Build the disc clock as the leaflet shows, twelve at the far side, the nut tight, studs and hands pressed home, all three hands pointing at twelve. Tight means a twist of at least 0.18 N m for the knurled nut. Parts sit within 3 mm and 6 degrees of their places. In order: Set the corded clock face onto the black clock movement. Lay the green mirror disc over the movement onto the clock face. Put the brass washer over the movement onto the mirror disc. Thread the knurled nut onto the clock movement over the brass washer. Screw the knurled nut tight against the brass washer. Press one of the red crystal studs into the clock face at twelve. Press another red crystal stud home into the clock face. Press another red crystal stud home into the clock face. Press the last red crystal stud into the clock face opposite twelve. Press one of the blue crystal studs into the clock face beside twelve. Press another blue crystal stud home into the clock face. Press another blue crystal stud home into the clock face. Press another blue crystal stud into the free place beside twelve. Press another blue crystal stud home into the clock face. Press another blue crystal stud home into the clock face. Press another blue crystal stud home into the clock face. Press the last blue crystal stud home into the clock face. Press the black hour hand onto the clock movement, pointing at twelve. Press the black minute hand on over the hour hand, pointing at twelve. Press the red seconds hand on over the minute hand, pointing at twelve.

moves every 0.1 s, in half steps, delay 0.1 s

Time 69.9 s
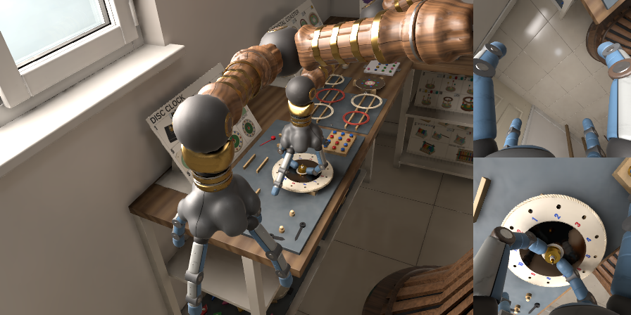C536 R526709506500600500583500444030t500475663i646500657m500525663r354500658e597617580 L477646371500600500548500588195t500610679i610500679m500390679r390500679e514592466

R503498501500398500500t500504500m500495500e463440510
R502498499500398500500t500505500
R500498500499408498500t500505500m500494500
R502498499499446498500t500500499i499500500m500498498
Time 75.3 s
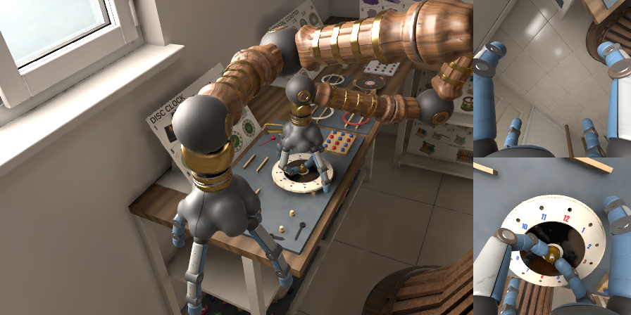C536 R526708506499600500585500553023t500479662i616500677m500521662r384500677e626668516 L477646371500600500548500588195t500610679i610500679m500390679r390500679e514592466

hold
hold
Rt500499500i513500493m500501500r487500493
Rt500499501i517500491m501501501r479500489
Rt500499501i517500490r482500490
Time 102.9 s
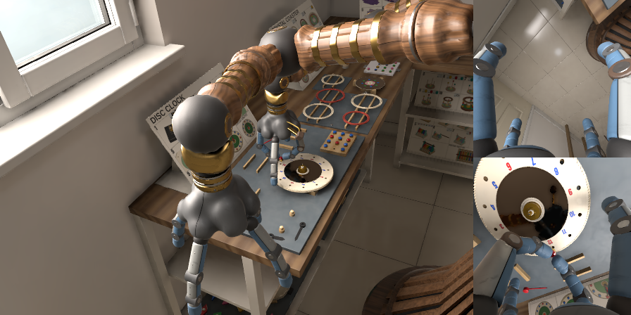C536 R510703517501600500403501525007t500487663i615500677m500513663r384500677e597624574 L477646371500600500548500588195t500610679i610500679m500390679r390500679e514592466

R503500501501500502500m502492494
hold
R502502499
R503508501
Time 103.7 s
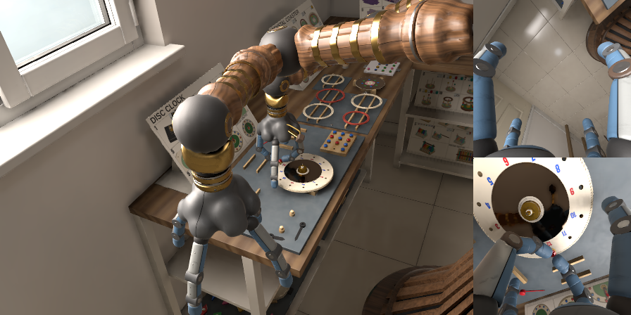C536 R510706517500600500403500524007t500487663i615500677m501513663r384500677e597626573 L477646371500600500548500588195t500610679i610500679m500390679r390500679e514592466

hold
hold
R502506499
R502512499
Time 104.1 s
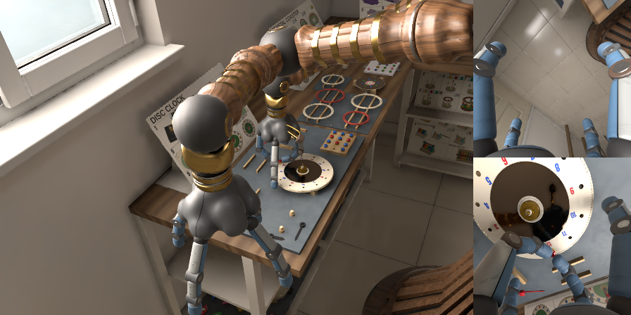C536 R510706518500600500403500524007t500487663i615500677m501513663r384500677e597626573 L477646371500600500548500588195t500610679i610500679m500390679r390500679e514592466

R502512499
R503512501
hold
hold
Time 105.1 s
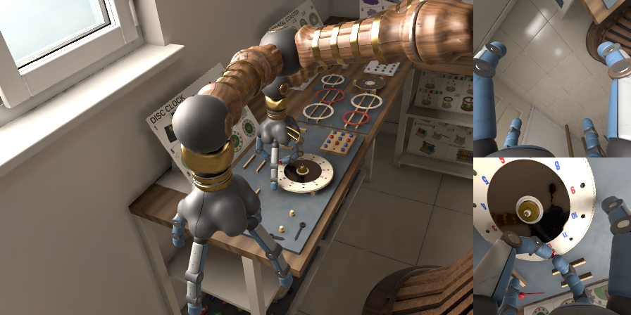C536 R510708518500600500403500524008t500486662i615500677m501513662r384500677e598627573 L477646371500600500548500588195t500610679i610500679m500390679r390500679e514592466

R507476501500498500500t500496500i511500494m500504500r489500494
R524478516500490500500i520500489r480500489e515486522
R548486533500482500500i520500488e536484537
R572494551500472500500t500499501i514500491m499502501r486500491e563486550
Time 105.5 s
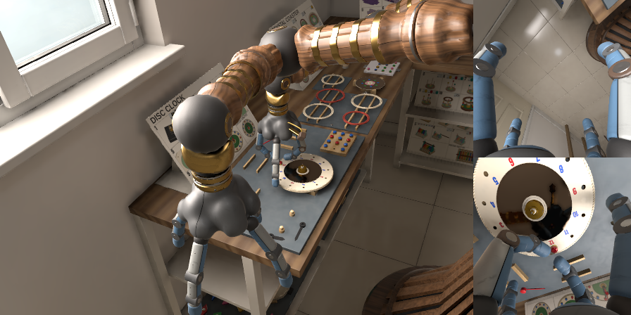C536 R512704519500600501402500521015t500482662i625500672m501517662r375500672e599625575 L477646371500600500548500588195t500610679i610500679m500390679r390500679e514592466

R590498563500466500500i511500492m499501501r488500491e583484557
R599498570499462498500i508500494r490500492e593476560
R602498571499460498500i507500495e596470556
R600498572499462498500r497500497e597464554
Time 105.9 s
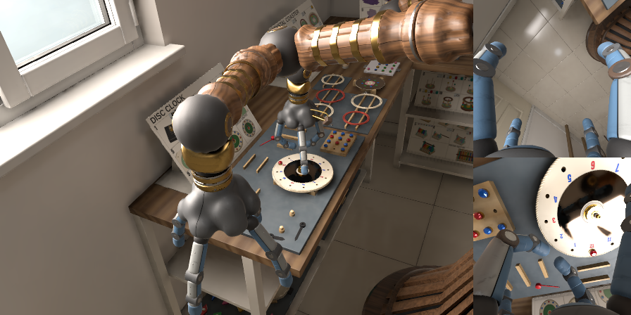C536 R529703532499600500400499496018t500481663i642500661m500519663r358500660e617621588 L477646371500600500548500588195t500610679i610500679m500390679r390500679e514592466

R599500570501462497500e595458548
R595500565501464497500r499500499e589456540
R583502557499468498500e577456531
R556514538499480498500e547476515
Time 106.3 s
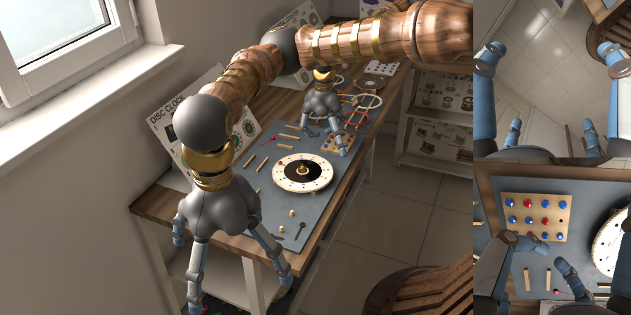C536 R550703547499600501405499468018t500481663i646500658m500519663r355500658e639612599 L477646371500600500548500588195t500610679i610500679m500390679r390500679e514592466

R526524517501492497500
R508518503
hold
R499498498500500500500
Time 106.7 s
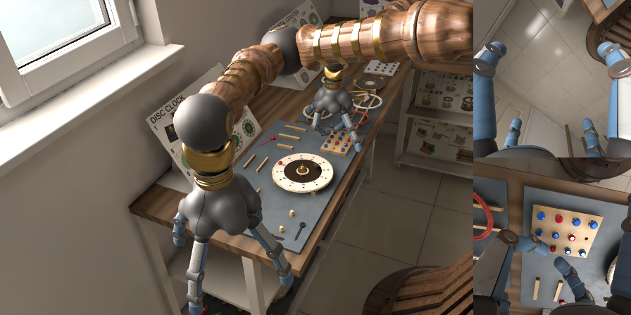C536 R558707553500600500409500459018t500481663i646500658m500519663r354500657e647610601 L477646371500600500548500588195t500610679i610500679m500390679r390500679e514592466

hold
R501498497
hold
hold
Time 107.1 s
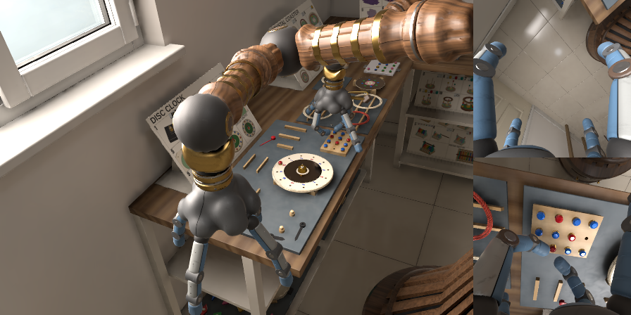C536 R558707553500600500409500459018t500481663i646500658m500519663r354500657e647610601 L477646371500600500548500588195t500610679i610500679m500390679r390500679e514592466

hold
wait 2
R501510497
R501520497
R499518498
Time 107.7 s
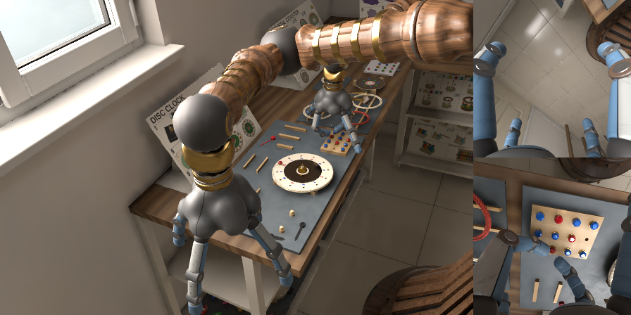C536 R558709553500600500409500459018t500481663i646500658m500519663r354500657e647610601 L477646371500600500548500588195t500610679i610500679m500390679r390500679e514592466

R499510498
hold
hold
Rt500503500m500497500
Rt500505500m500495500
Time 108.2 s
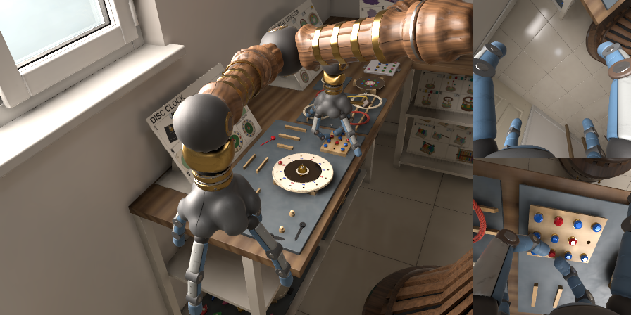C536 R558711553500600500409500459017t500482663i646500658m500518663r354500657e646612600 L477646371500600500548500588195t500610679i610500679m500390679r390500679e514592466

Rt500505500m500495500
Rt500505500m500495500
Rt500505500m500495500
Rt500501499m500499499
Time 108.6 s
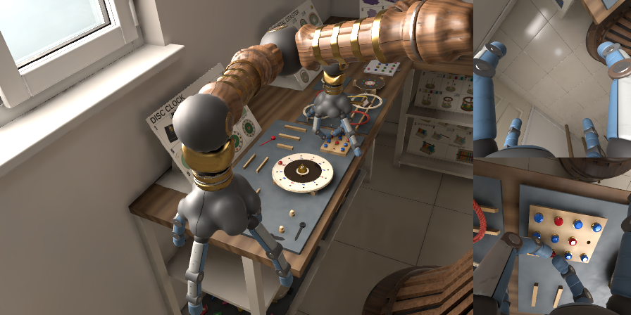C536 R558711553500600500409500459007t500487664i646500658m500514664r354500657e646612600 L477646371500600500548500588195t500610679i610500679m500390679r390500679e514592466

Rt500502497i498500502m500496496r502500502
Rt500503496i495500504m500494494r504500504
Ri493500506r507500506
Rt500505497i492500506m500493495r508500506
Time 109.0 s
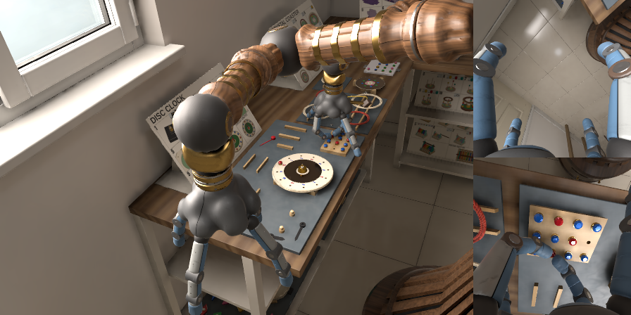C536 R558711553500600500409500459007t500487663i642500661m500513663r356500660e646612600 L477646371500600500548500588195t500610679i610500679m500390679r390500679e514592466

Ri492500506m500492495r508500506
Rt500506496i492500506r508500506
Ri492500505m500491494r508500505
Ri492500505r508500505
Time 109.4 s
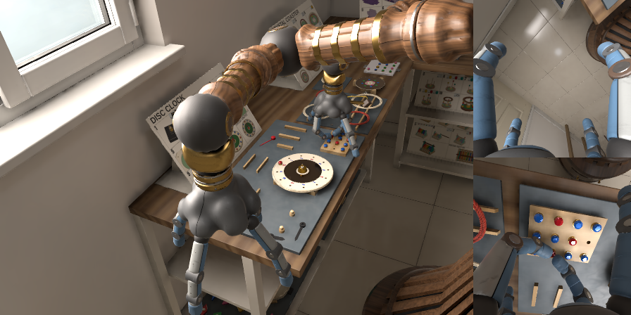C536 R558711553500600500409500459007t500487663i633500668m500513663r366500667e646612600 L477646371500600500548500588195t500610679i610500679m500390679r390500679e514592466

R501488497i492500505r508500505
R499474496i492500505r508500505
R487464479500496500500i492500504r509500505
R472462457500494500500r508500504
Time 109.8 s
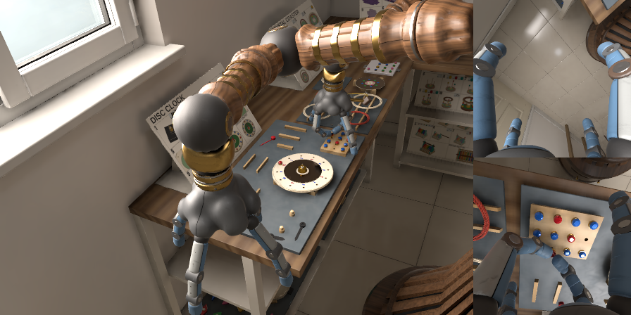C536 R557708552500600500409500458007t500487663i623500674m500513663r376500673e646611600 L477646371500600500548500588195t500610679i610500679m500390679r390500679e514592466

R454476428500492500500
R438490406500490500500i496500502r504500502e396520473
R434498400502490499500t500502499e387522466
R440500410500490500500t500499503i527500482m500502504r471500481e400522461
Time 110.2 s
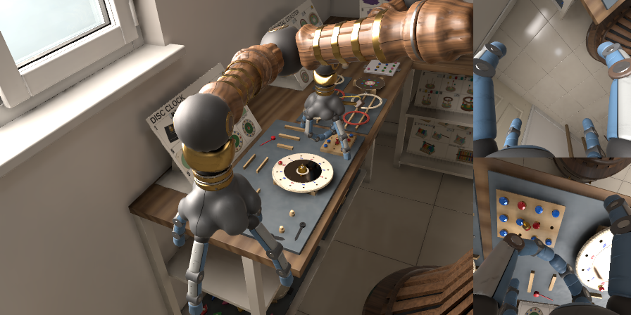C536 R546703536500600500412500452000t500491660i618500676m500507659r383500677e632612598 L477646371500600500548500588195t500610679i610500679m500390679r390500679e514592466

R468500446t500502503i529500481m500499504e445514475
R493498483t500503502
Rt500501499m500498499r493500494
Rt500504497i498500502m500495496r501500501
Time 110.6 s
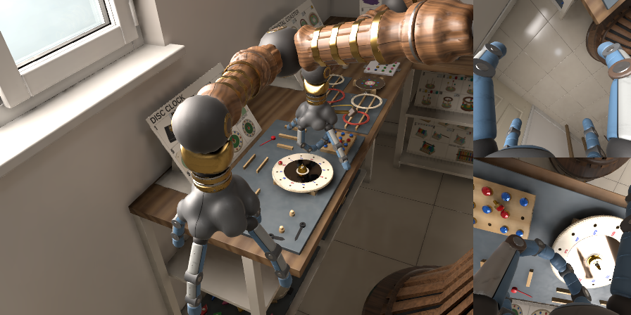C536 R540704526500600500414500449000t500492664i644500659m500508664r355500659e618615592 L477646371500600500548500588195t500610679i610500679m500390679r390500679e514592466

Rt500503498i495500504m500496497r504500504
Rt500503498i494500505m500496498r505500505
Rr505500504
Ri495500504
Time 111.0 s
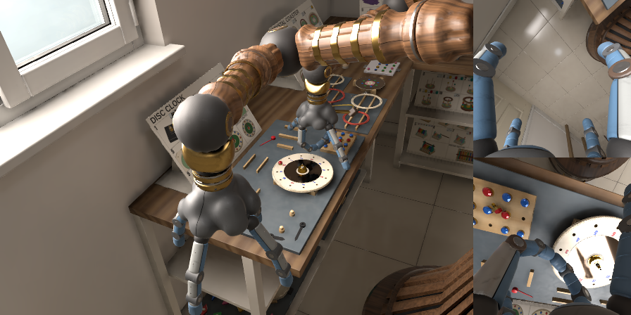C536 R540704526500600500414500449000t500492663i640500663m500508663r360500663e619615592 L477646371500600500548500588195t500610679i610500679m500390679r390500679e514592466

R508498503500508500500t500501498i496500503m500498497r501500500
R520498511500524500500t500496499i501500499m500503499r495500496
R533500523498542501500t500490500i507500494m500510500r496500496
R549502536498560501500t500489500i510500492m500512500r495500496
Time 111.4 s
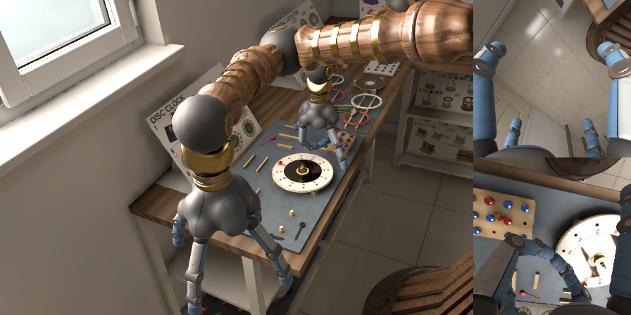C536 R543704528500600500408500461000t500490662i638500665m500509662r363500665e622616593 L477646371500600500548500588195t500610679i610500679m500390679r390500679e514592466

R558502541498572501500i507500494m500509501r493500494
R561502544498578501500t500498500m500504501r493500494e598536491
R558502543498578501500
R555502540499574498500
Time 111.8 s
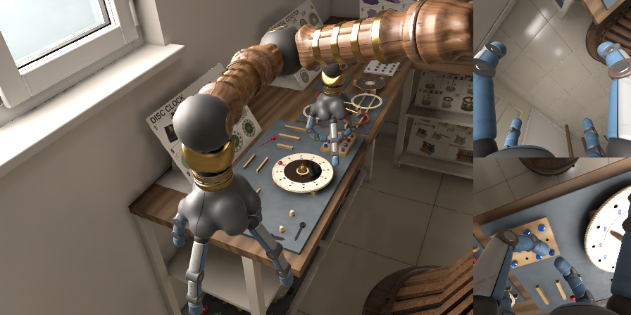C536 R555704538498600498401498515019t500481663i646500658m500519663r355500659e643624592 L477646371500600500548500588195t500610679i610500679m500390679r390500679e514592466

R548502533499562498500
R533500523499542498500
R520500513499524498500
hold
